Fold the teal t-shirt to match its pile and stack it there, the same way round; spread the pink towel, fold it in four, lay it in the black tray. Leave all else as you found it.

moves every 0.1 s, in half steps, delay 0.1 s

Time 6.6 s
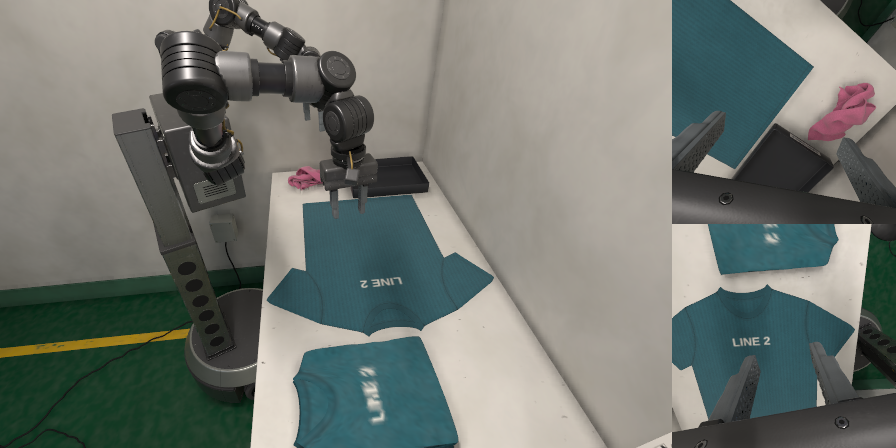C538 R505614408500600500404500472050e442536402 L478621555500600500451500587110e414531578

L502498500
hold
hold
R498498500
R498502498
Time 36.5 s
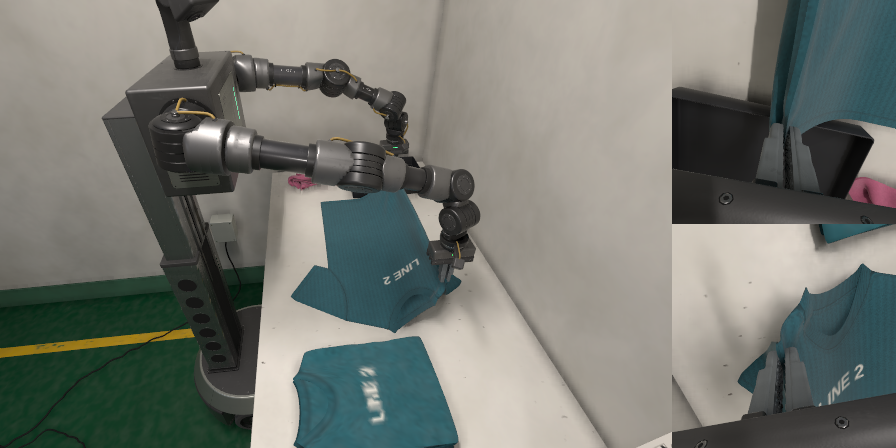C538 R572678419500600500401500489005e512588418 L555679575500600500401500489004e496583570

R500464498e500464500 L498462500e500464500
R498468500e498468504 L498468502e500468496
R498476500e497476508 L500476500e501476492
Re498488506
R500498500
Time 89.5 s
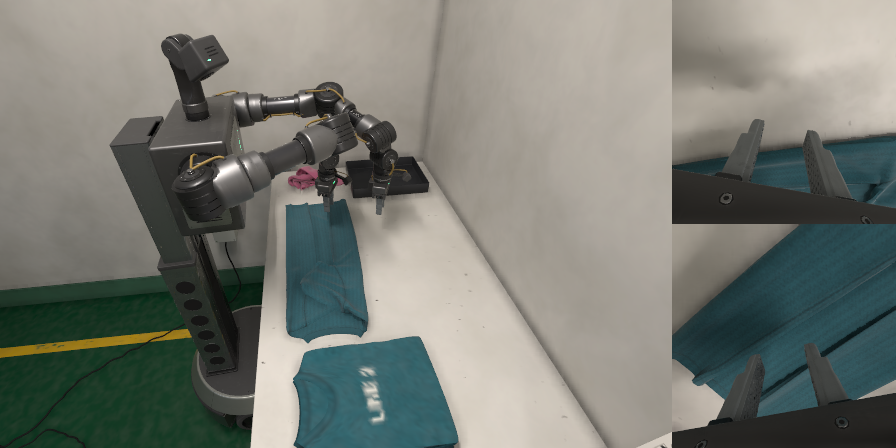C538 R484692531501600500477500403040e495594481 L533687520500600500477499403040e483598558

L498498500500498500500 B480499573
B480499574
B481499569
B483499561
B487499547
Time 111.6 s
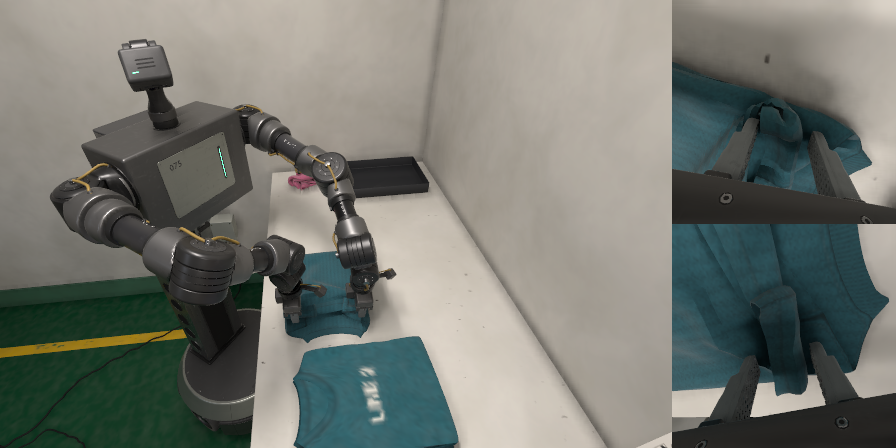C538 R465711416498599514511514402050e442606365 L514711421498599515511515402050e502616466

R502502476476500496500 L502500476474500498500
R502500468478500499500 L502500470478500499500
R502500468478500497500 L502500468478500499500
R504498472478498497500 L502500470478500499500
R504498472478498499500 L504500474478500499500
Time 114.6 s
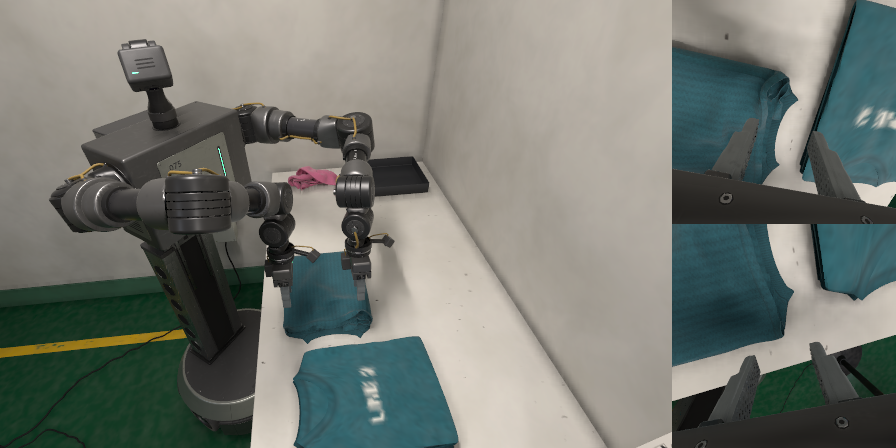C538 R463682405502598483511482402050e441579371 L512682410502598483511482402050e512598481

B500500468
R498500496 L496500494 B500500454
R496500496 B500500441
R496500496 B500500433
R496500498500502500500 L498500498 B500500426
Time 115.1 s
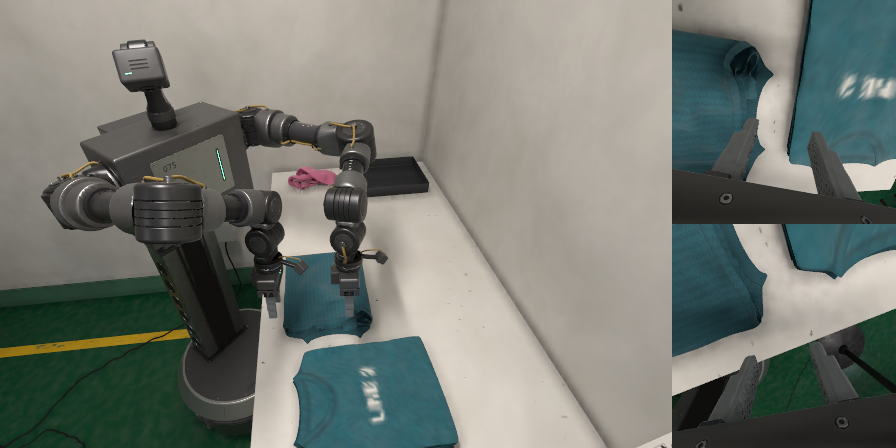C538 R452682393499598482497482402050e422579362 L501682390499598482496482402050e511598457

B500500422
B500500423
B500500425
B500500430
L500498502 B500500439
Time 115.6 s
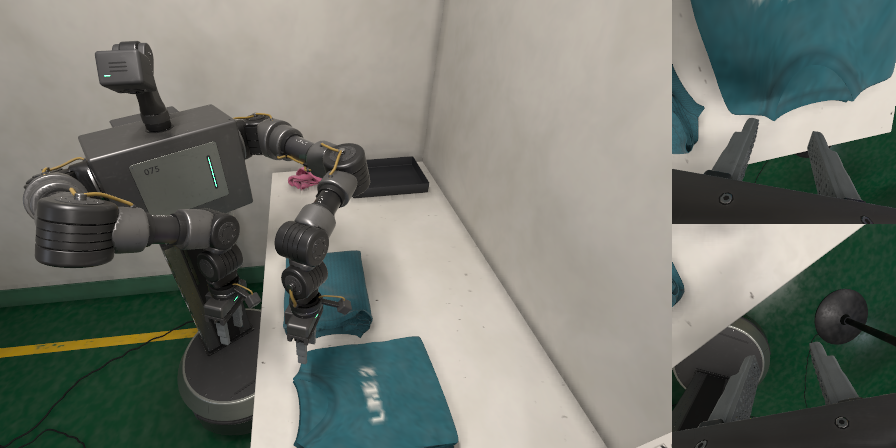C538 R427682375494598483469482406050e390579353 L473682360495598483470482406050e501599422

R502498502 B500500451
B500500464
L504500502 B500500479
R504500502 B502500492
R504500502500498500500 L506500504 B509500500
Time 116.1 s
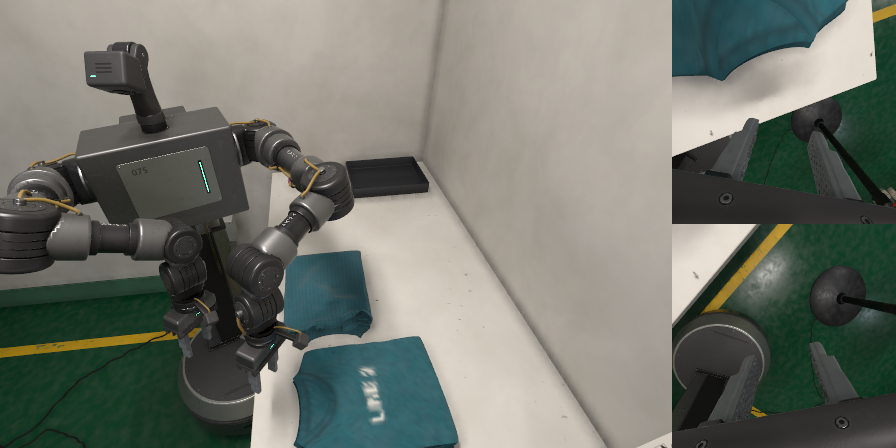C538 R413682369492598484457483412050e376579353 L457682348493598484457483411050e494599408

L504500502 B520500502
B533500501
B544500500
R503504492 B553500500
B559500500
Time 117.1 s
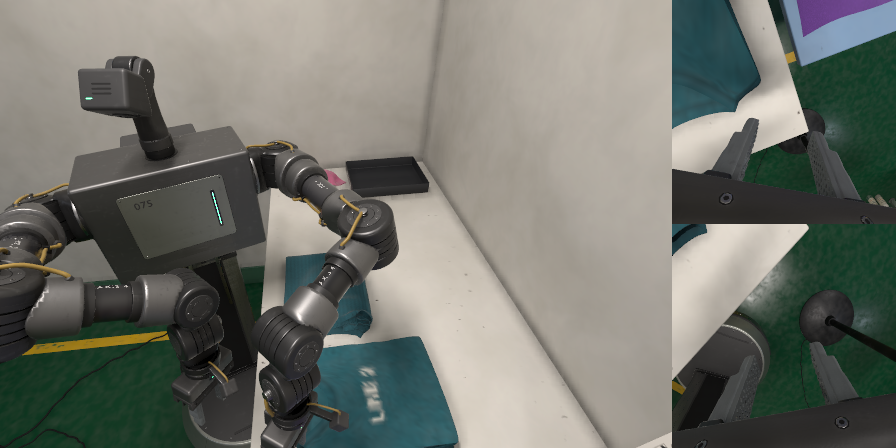C538 R435682327492598484458483411050e400579307 L479682305492598484457482411050e518598363

B549500499
B539500500
B528500500
B516500500
B505500502
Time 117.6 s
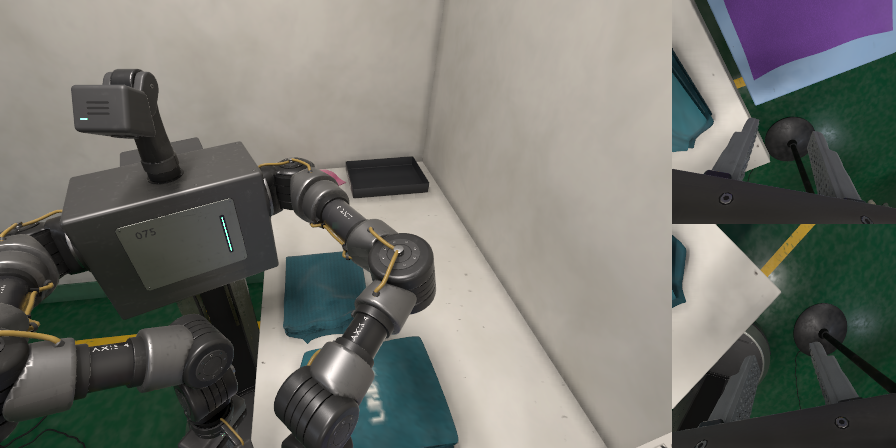C538 R444682307492598485457483411050e408579291 L489682286492598484457483411050e526598346

B500500508
B499500516
B500500525
B500500534
L504502500 B500500542
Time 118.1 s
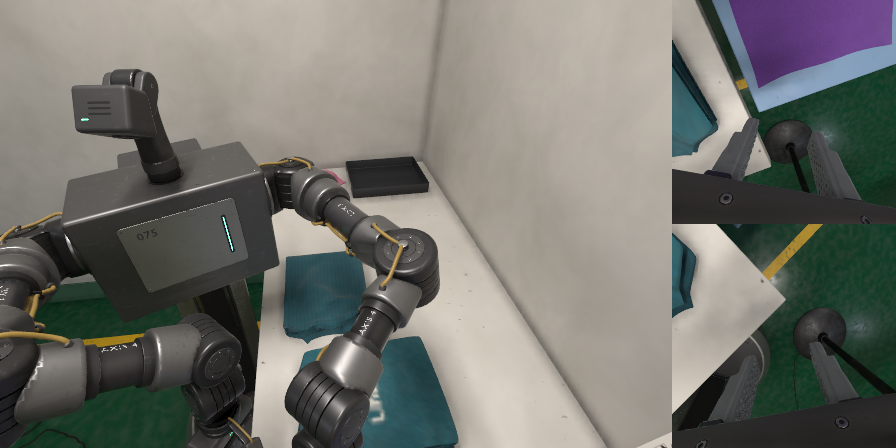C538 R450682310493598484462483409050e416579291 L495682291493598484462482409050e530598354

R502500502 L504500502 B499500549
B500500556
R502498504 B500500563
B500500569
B500500574
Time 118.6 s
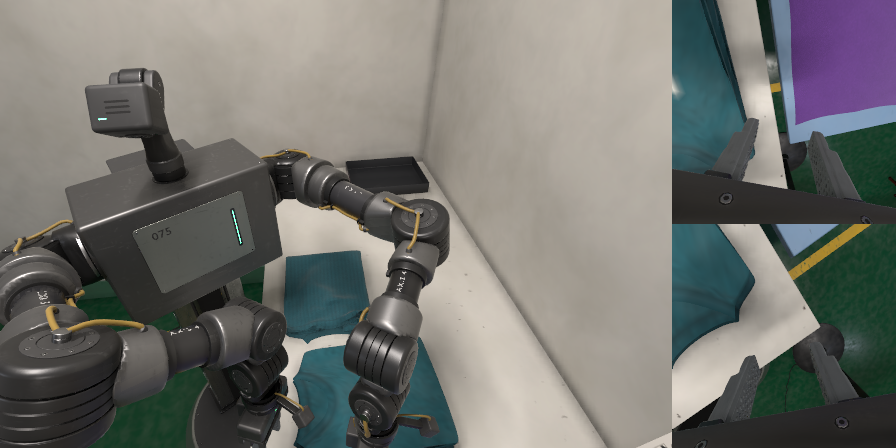C538 R469682320496598483481483403050e441579295 L517682310497598483480482404050e540599381

L500500502 B500500578
B500500581
B500500584
L500498502 B500500586
B500500587
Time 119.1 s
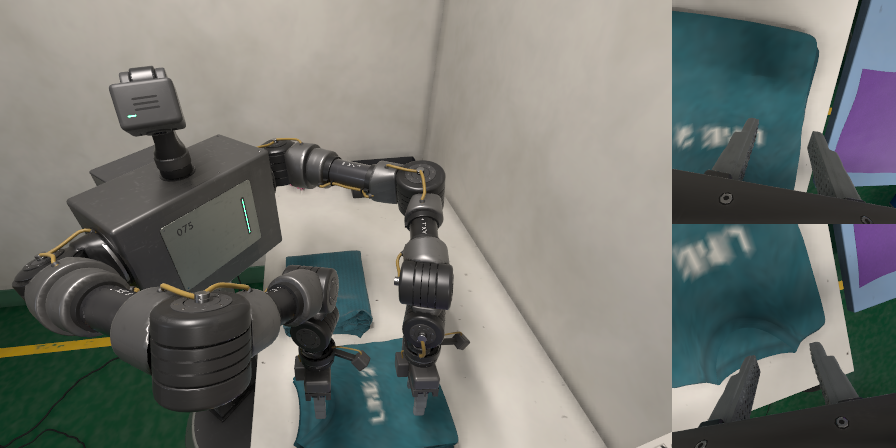C538 R493682341501598483509483402050e474579310 L542682346502598482509482402050e543599421

B500500587
B500500586
B500500584
B500500581
B500500578
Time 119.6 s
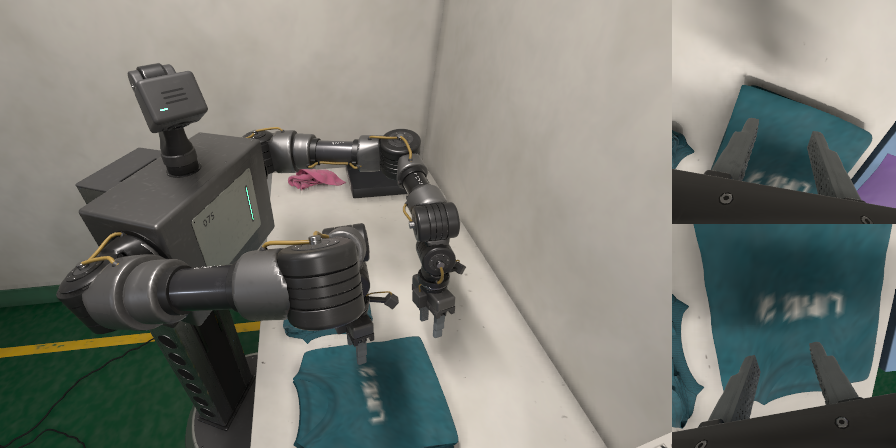C538 R511682370506598484539483409050e502579335 L556682390507598484538482409050e534598461

B500500573
B500500569
B500500562
L498500498 B500500556
B500500549
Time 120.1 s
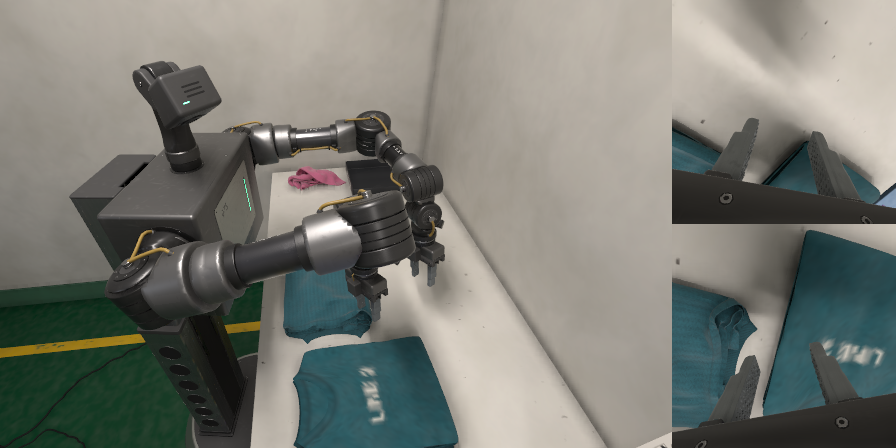C538 R518682397510598486560482422050e518579359 L557682427511598486559482421050e519599490

L500500496 B500500541
B500500532
R500500496 B500500524
B500500516
R498500496 L500500496
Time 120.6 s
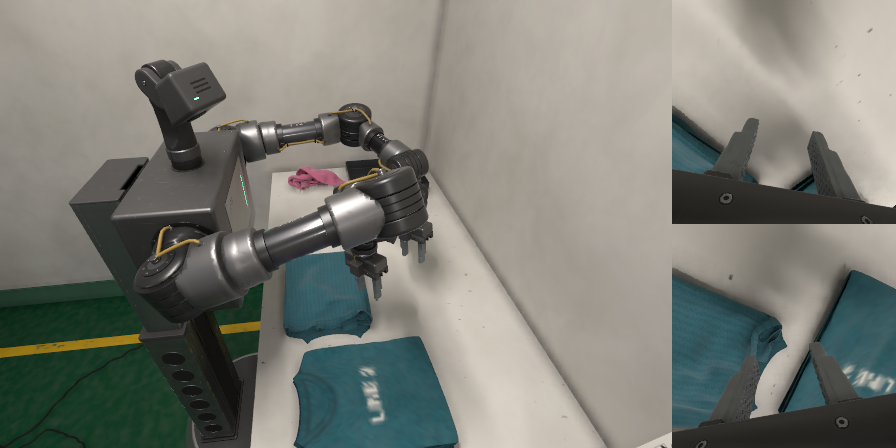C538 R519682411512598487569482430050e523579371 L554682445512598487569482429050e510599501

B496500493
B490500475
L498498496 B482501457
R496498494 B477501443
L495494492 B472502434
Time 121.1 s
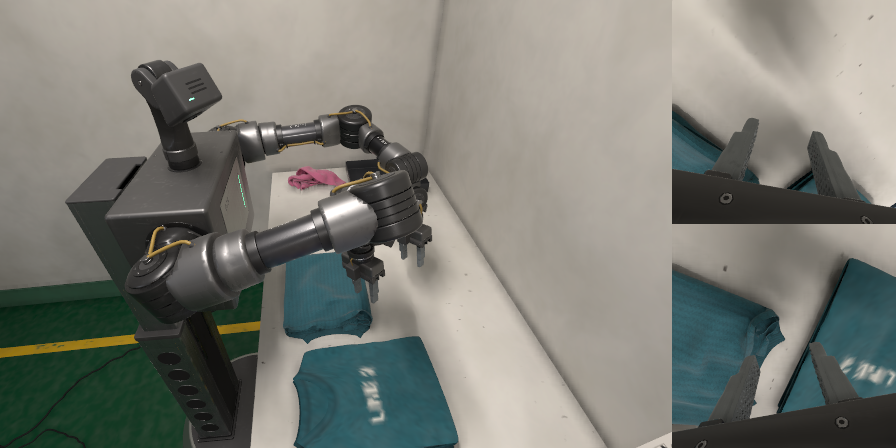C538 R514682402511598486564483425050e512579359 L552682433511598486563482425050e512599489

R496498496 B471502431
R498498500500502500500 B472502435
B476501445
B482501458
L504502504 B489501475
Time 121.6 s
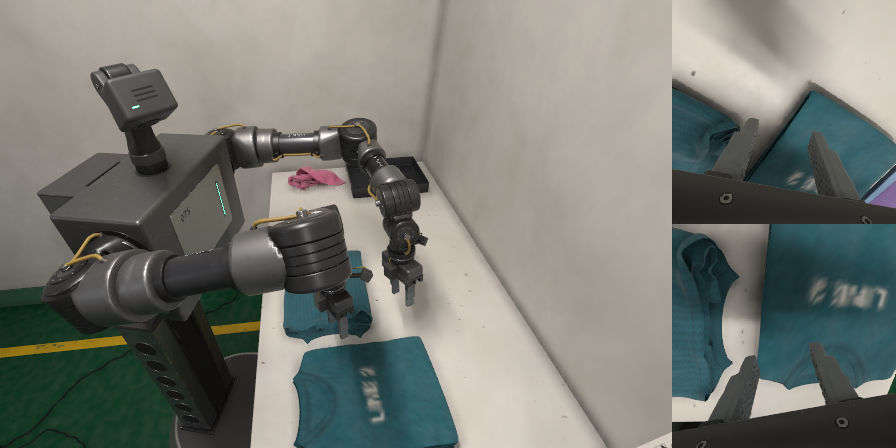C538 R495681378508598484544483412050e485579337 L538681400508598485545483412050e513598465

R504502504
R506502504500498500500 L506504506
hold
L500500502
hold
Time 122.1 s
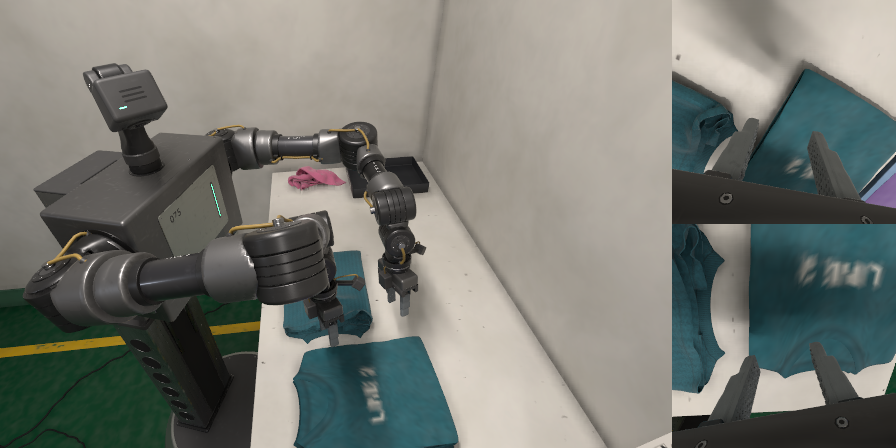C538 R493682376507598484543483411050e483579336 L537682397508598484542482411050e513599464

hold
hold
hold
hold
hold
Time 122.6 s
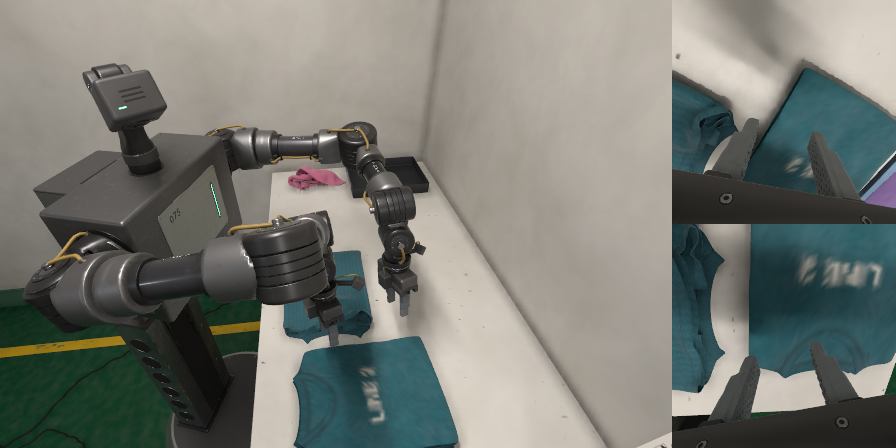C538 R492682376507598484543483411050e483579336 L537682396508598484542482411050e513599463

hold
R494502506502502500500 L494502506502502500500
R487504515504504500500 L489506513504504500500
R478508531506508502500 L482512527508508503500
R471512540506512502500 L476514534510512503500e500492506
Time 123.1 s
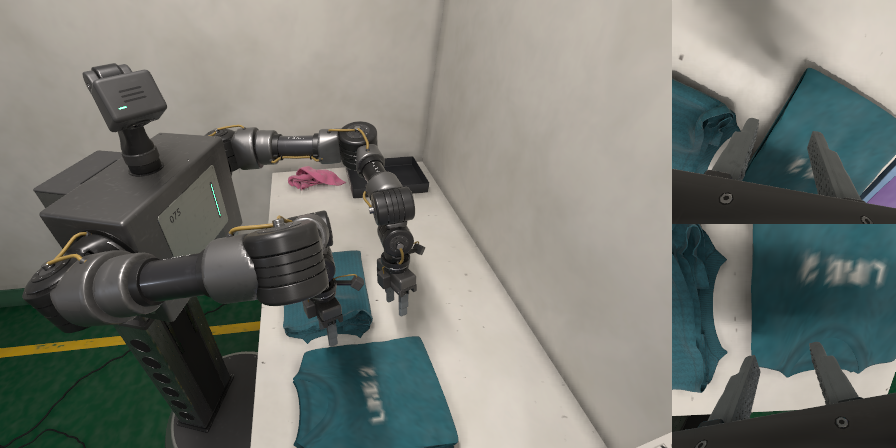C538 R491682377507599486541484410050e483580337 L535682398507599486541484410050e513599464

R465514546508514503500 L471516540512514505500e499482508
R463514548508514503500 L469516542514514505500e499482508
R463514550510514503500 L467518544514514505500e499490508
R463516550510514503500 L467520544514514503500
R463516548510514503500 L469518544514514503500e500492506
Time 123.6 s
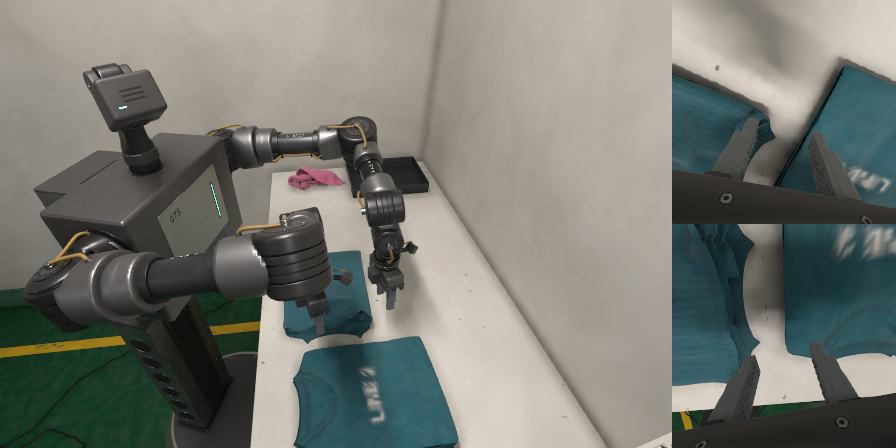C538 R482686389503600492530491405050e484586343 L528687408503600496530495405050e513596467

R463514550510512503500 L469518542514514505500e500484504
R463514548510514503500 L469518542514514505500e498484498
R463514550510514503500 L469518542514514505500e500496502
R463516548510514503500 L469518542514514503500
R465516548510512503500 L471518540512512503500
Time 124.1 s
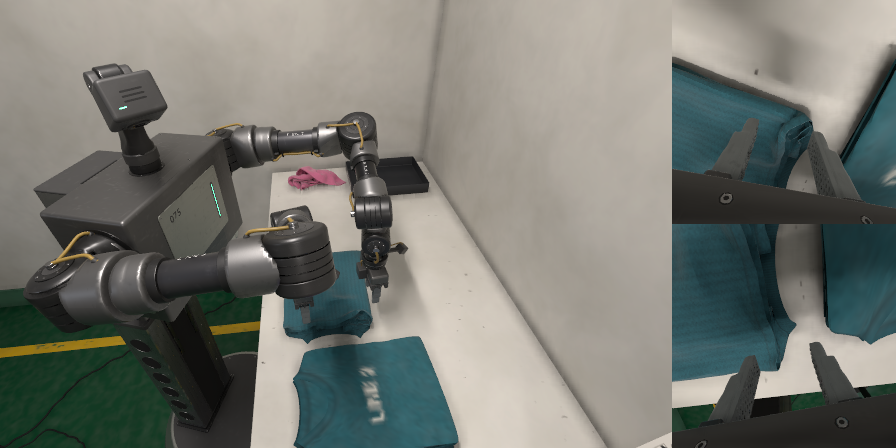C538 R473689401501600500519500402050e485592350 L521691419500600507518507402050e513594467

R467522544508512503500 L473528536512510503500
R469528538508510503500 L478532531512508505500
R474536528508506501500 L485540521510506503500
R477546520506502500500 L489546515508502501500
R481550517506500500500 L491550509508500501500
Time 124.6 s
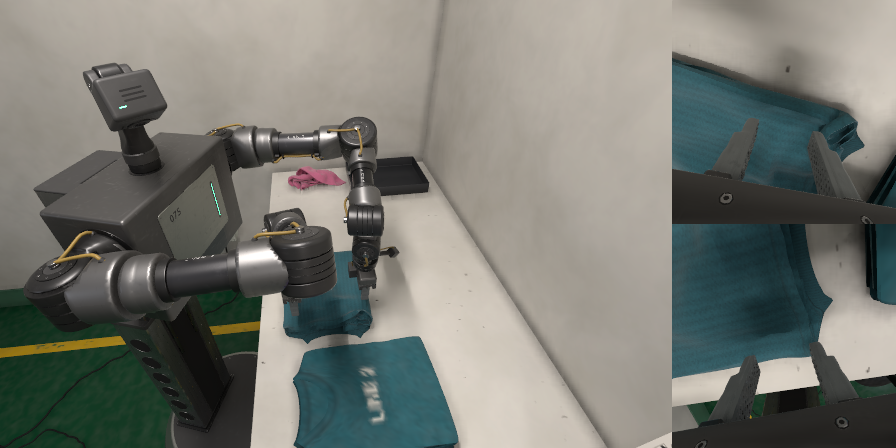C538 R466696410500600507511507401050e486601356 L515699426498599516511516402050e514600466

R483548515506500500500 L491548511508500501500
R487538511 L495538508
R490526505502500500500 L498526502502500500500
R494520500 L499516492
R498514496 L499510482498500500500
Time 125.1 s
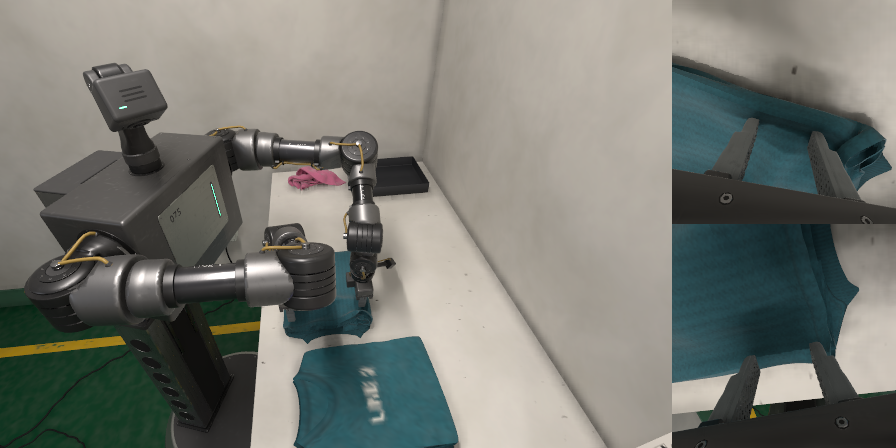C538 R462706413499600510511510401050e486610357 L514709428498598520511521403050e513606463

R501514492 L502506474
R501514490498500500500 L502506472496500500500
R501514490 L504506472
R501512492 L504506474496500500500
R502510494498500500500 L502506474492500499500
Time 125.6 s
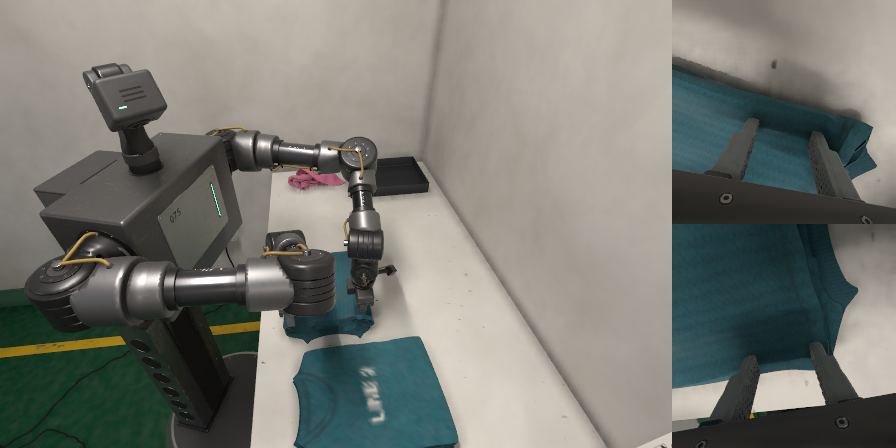C538 R462710411499600509511509401050e486612356 L514711422498598518511519402049e513608458

R502510494 L502506476490500499500
R500508494496500500500 L501506478488500497500
R501508492496500500500 L503506478488500497500
R501508492496500500500 L503504478488500497500
R501508492 L503504480488500499500
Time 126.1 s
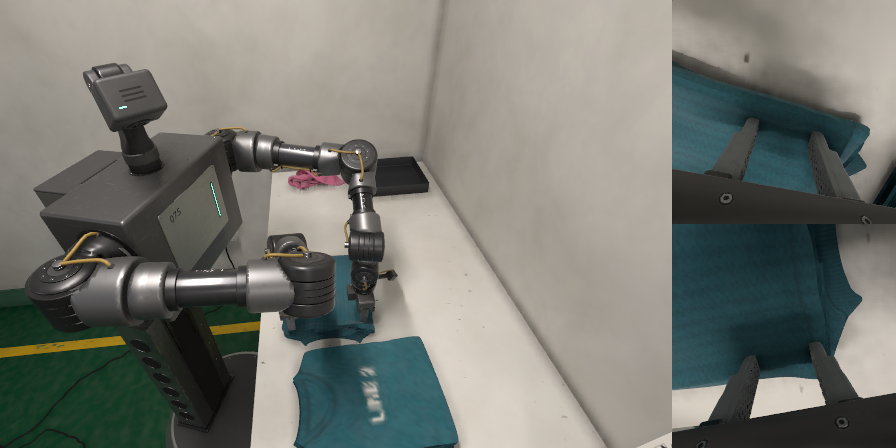C538 R463712410499600506511506401050e485613357 L515712416499600510511510401049e513610460

R498504496498500500500e500508498 L501504486
hold
hold
R500500500
hold
hold
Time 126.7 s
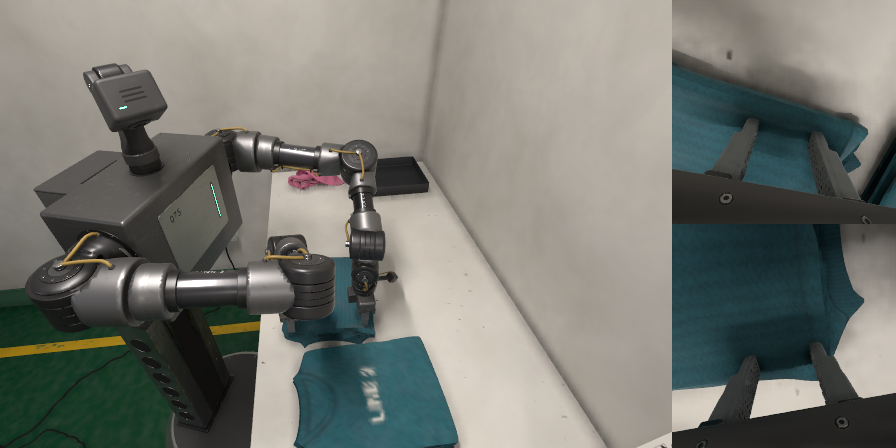C538 R463713409499600505511505401050e485615357 L515713414499600506511506401049e513611461

hold
hold
L500502498
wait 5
R500482500 L500482500
R500468498500502500500 L500466498500502500500
R502466494496510500500 L499464486496510500500
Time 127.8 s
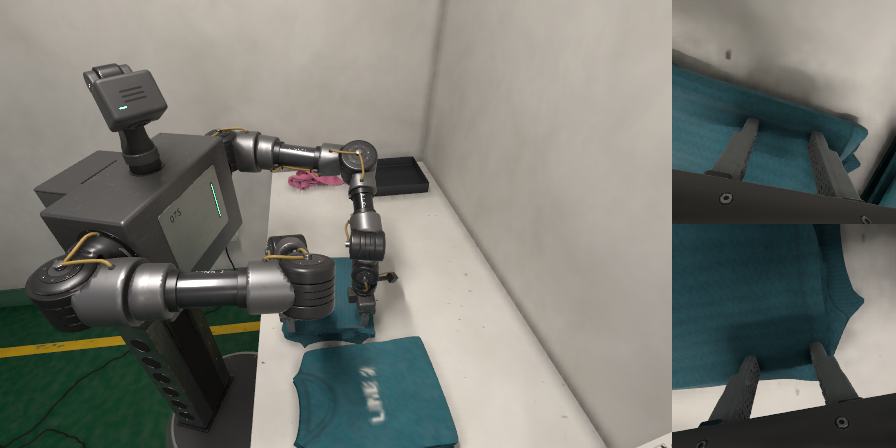C538 R463711409499600505511505401050e486612356 L515711414499600505511505401050e513609462

R501478488494516500500 L498478474494516500500
R503494486496514500500 L498494466496514500500
R503508486 L500508466
R503520490 L500520476
R500526494 L501526490
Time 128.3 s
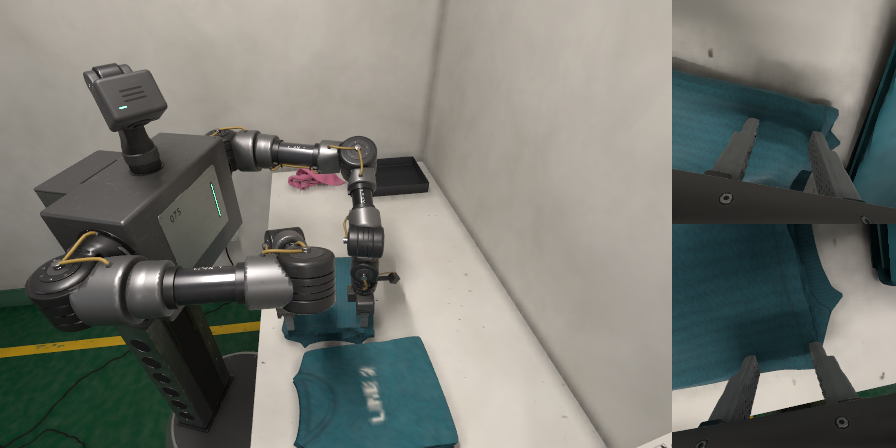C538 R463708406500600503502503400050e486611355 L515708407500600503502503400050e512608457

R500526500 L500526500
R500520502 L500520502
R500512502 L498514502
hold
L500500500
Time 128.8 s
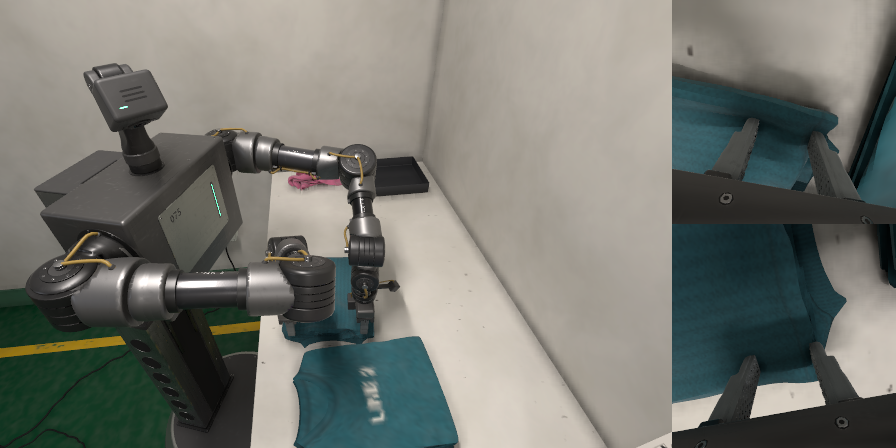C538 R464713406500600503502503400050e485615355 L515713407500600503502503400050e512612456

hold
R500500500
hold
hold
R498502500 L500502500
R500506500 L500506500
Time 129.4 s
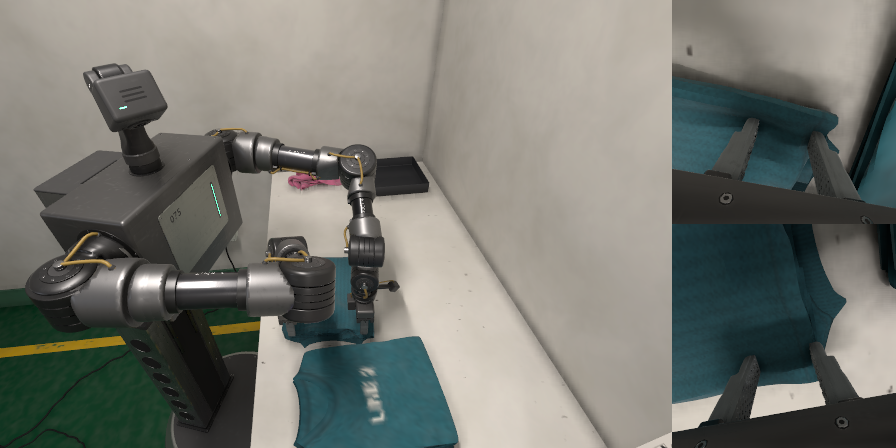C538 R464713406500600503502503400050e485615355 L515713407500600503502503400050e512612456

hold
R500502500
hold
hold
R500504500 L500504500
R500506500 L500506500
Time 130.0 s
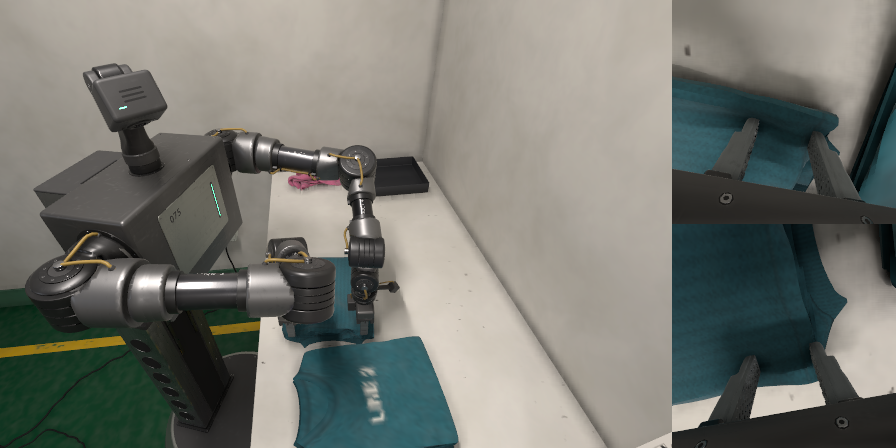C538 R463714406500600503502503400050e485616355 L515714407500600503502503400050e512612456

L500506500
hold
hold
R500504500 L500504500
R500508500 L500508500
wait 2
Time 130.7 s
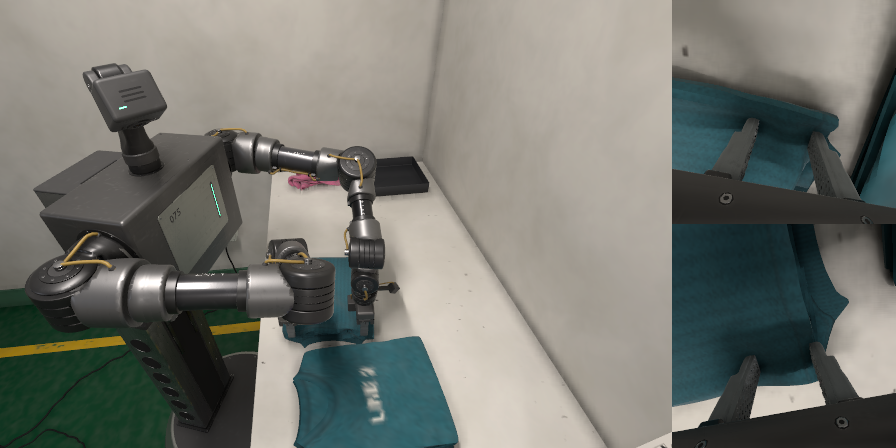C538 R463715406500600503502503400050e485616355 L515715407500600503502503400049e512613456

hold
L500508500
L500510500
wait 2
L500510500
R500504500500500500494 L500510502500500500495
R500504502 L500510504
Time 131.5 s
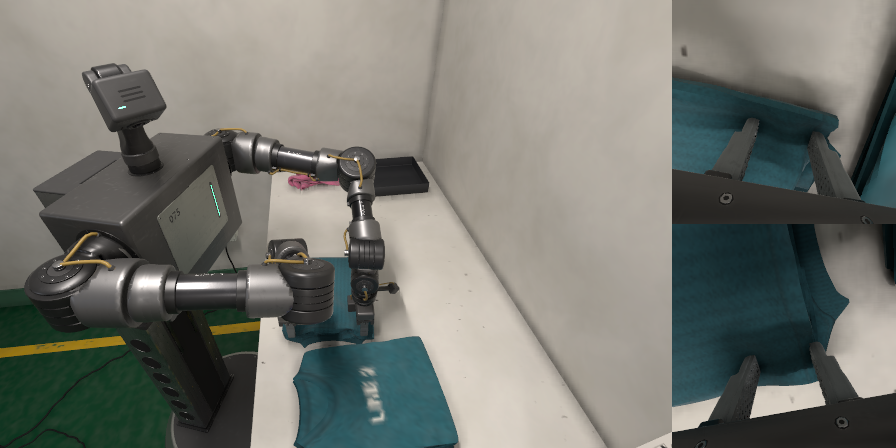C538 R463715406500600503502503400050e485616356 L515715407500600503503503400049e512613456

R500504504500500500493 L500510506500500500490
R502504506 L500510506500500502490
R502504506500500500496 L500510506500500502496
R502504506 L499510508
R500504506500500500494 L499510510500500500490
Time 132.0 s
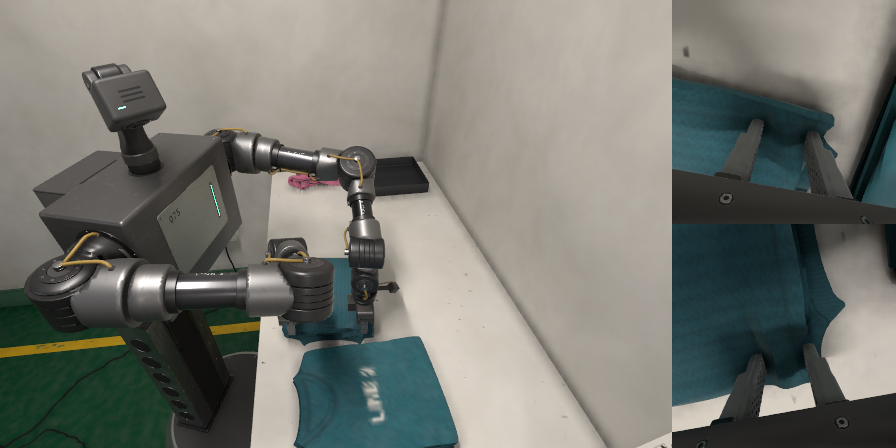C538 R463715407501600503502502400037e485616357 L515715407500600503502503400040e512613457

R499504508 L499510510
R499504508500500502496 L499510508500500500496
R499504508 L499510508
R499506508502500500494 L499510510502500502493
R501506508502500500500 L499510510
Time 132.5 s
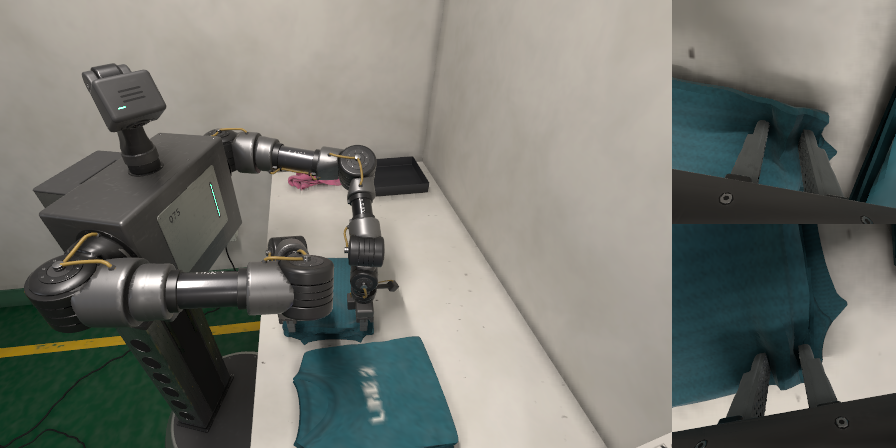C538 R463715408500600502502502400025e485617358 L515715409501600502502502400027e512613458

R501504508500500500494 L499510510500500500493
R501504508 L499510510500500500500
R501506508500500500495 L499512510500500500493
R499506508 L499512510
R499506508502500500493 L499512510502500502490
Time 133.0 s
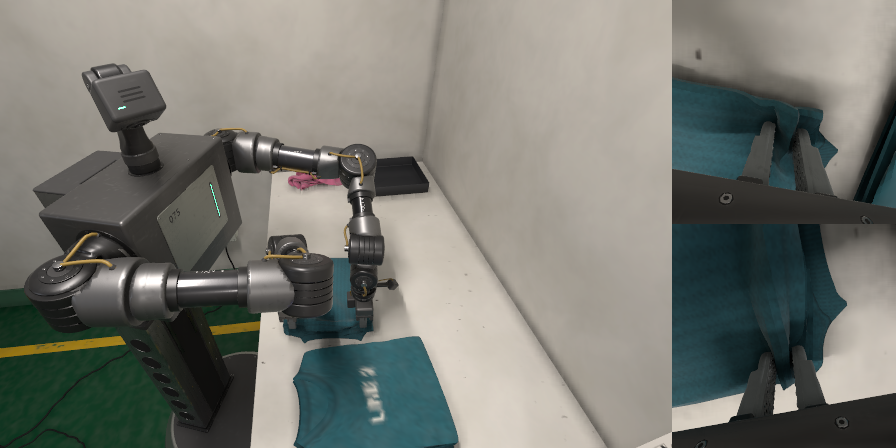C538 R463715409501600502502502400018e485617359 L515715410501600502502502400019e513613460

R499506508 L501512510502500502490
R501506508502500502493 L501512510502500502493
R501506510500500502493 L499512512500500500493
R501506510500500500495 L499512512500500500494
R501506508500500500495 L499512510500500500494
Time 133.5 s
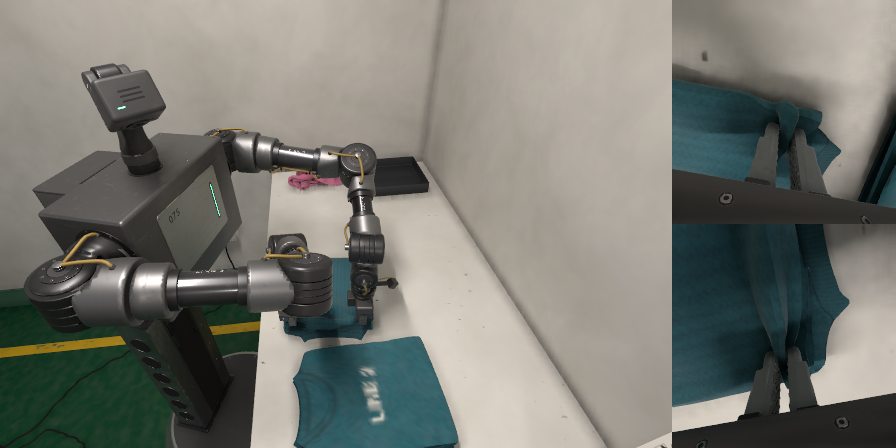C538 R463715411500600502502502400009e485617361 L515715411501600502502502400012e513613461

L499512508502500502494
hold
hold
L500512504
hold
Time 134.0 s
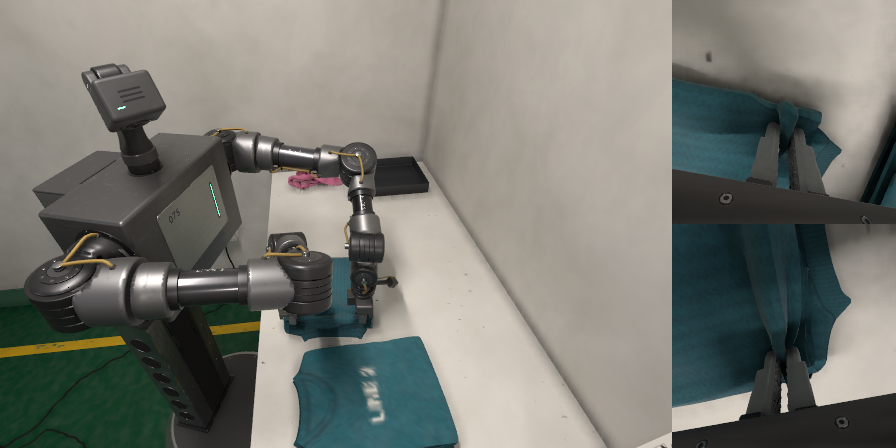C538 R463715412500600502502502400007e484617361 L515715412500600503502503400011e513613462

hold
R500496502 L500500506
R500484504 L500490506
R502478504 L502480506
R500474504 L500474506
R500472504 L500470504
R500472502 L498470502
